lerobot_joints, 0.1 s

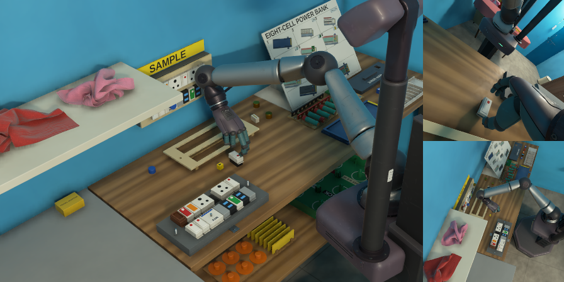R joints 4 64 58 59 -29 109 -141, 515 190 65, 0 0 -100, -99 -12 0, 58, tips 15 10 125, 24 83 126, 6 83 126, -10 40 66, -21 39 60. Torso joints 573. Base. Camera -785 955 1148, 73 -38 -57, -50 -87 -5
{"j1.pos": 3.8, "j2.pos": 64.5, "j3.pos": 57.8, "j4.pos": 58.7, "j5.pos": -28.7, "j6.pos": 108.7, "j7.pos": -141.4, "grip.pos": 60, "thumb_x.pos": 14.8, "thumb_y.pos": 10.3, "thumb_z.pos": 124.8, "index_x.pos": 23.5, "index_y.pos": 83.2, "index_z.pos": 125.7, "middle_x.pos": 6.2, "middle_y.pos": 83.4, "middle_z.pos": 125.5, "ring_x.pos": -9.8, "ring_y.pos": 40.0, "ring_z.pos": 66.2, "little_x.pos": -21.5, "little_y.pos": 38.9, "little_z.pos": 59.6, "t1.pos": 573.1, "forward.pos": 0.0, "left.pos": 0.0, "turn_left.pos": 0.0}

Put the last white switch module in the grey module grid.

{"j1.pos": 3.8, "j2.pos": 64.8, "j3.pos": 57.7, "j4.pos": 58.9, "j5.pos": -28.6, "j6.pos": 108.1, "j7.pos": -141.0, "grip.pos": 61, "thumb_x.pos": 14.9, "thumb_y.pos": 10.1, "thumb_z.pos": 124.8, "index_x.pos": 23.8, "index_y.pos": 83.6, "index_z.pos": 125.8, "middle_x.pos": 6.2, "middle_y.pos": 83.7, "middle_z.pos": 125.8, "ring_x.pos": -9.8, "ring_y.pos": 40.0, "ring_z.pos": 66.3, "little_x.pos": -21.3, "little_y.pos": 38.9, "little_z.pos": 59.7, "t1.pos": 573.1, "forward.pos": 0.1, "left.pos": 0.1, "turn_left.pos": 0.0}
